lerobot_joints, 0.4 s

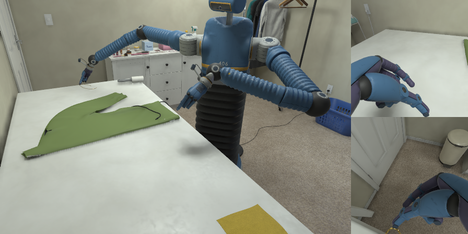R joints 84 123 -117 66 99 -31 99, 13 -1212 -4, 65 -15 -74, -64 -64 -43, 13, tips 16 21 145, 15 61 142, 6 36 80, -9 31 71. L joints 74 31 -74 126 39 -72 106, 590 -131 193, 0 -61 -79, -100 0 0, 26, tips 16 -12 144, 15 -71 142, 6 -34 81, -9 -31 70. Torso joints 330. Camera 1633 192 682, -85 -28 -45, -32 95 1
{"right_j1.pos": 83.8, "right_j2.pos": 122.7, "right_j3.pos": -116.5, "right_j4.pos": 65.8, "right_j5.pos": 99.0, "right_j6.pos": -30.7, "right_j7.pos": 98.9, "right_grip.pos": 11, "right_thumb_x.pos": 15.8, "right_thumb_y.pos": 20.8, "right_thumb_z.pos": 144.7, "right_index_x.pos": 14.7, "right_index_y.pos": 61.1, "right_index_z.pos": 142.3, "right_middle_x.pos": 6.0, "right_middle_y.pos": 35.6, "right_middle_z.pos": 79.8, "right_ring_x.pos": -9.0, "right_ring_y.pos": 31.4, "right_ring_z.pos": 70.9, "left_j1.pos": 73.9, "left_j2.pos": 30.5, "left_j3.pos": -74.0, "left_j4.pos": 125.7, "left_j5.pos": 39.1, "left_j6.pos": -72.2, "left_j7.pos": 106.2, "left_grip.pos": 23, "left_thumb_x.pos": 16.1, "left_thumb_y.pos": -11.5, "left_thumb_z.pos": 144.4, "left_index_x.pos": 15.0, "left_index_y.pos": -71.4, "left_index_z.pos": 142.4, "left_middle_x.pos": 6.4, "left_middle_y.pos": -34.3, "left_middle_z.pos": 81.0, "left_ring_x.pos": -8.7, "left_ring_y.pos": -31.2, "left_ring_z.pos": 70.5, "t1.pos": 330.4}

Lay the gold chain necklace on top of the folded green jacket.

{"right_j1.pos": 99.9, "right_j2.pos": 123.2, "right_j3.pos": -117.0, "right_j4.pos": 54.3, "right_j5.pos": 114.9, "right_j6.pos": -46.1, "right_j7.pos": 80.0, "right_grip.pos": 7, "right_thumb_x.pos": 14.9, "right_thumb_y.pos": 21.8, "right_thumb_z.pos": 144.7, "right_index_x.pos": 14.9, "right_index_y.pos": 58.0, "right_index_z.pos": 142.4, "right_middle_x.pos": 7.0, "right_middle_y.pos": 34.6, "right_middle_z.pos": 80.7, "right_ring_x.pos": -9.0, "right_ring_y.pos": 31.4, "right_ring_z.pos": 69.9, "left_j1.pos": 73.9, "left_j2.pos": 30.5, "left_j3.pos": -74.0, "left_j4.pos": 125.6, "left_j5.pos": 39.1, "left_j6.pos": -72.1, "left_j7.pos": 106.1, "left_grip.pos": 24, "left_thumb_x.pos": 15.0, "left_thumb_y.pos": -10.8, "left_thumb_z.pos": 143.4, "left_index_x.pos": 15.0, "left_index_y.pos": -71.5, "left_index_z.pos": 142.4, "left_middle_x.pos": 6.7, "left_middle_y.pos": -34.6, "left_middle_z.pos": 80.5, "left_ring_x.pos": -8.7, "left_ring_y.pos": -31.2, "left_ring_z.pos": 70.6, "t1.pos": 330.3}
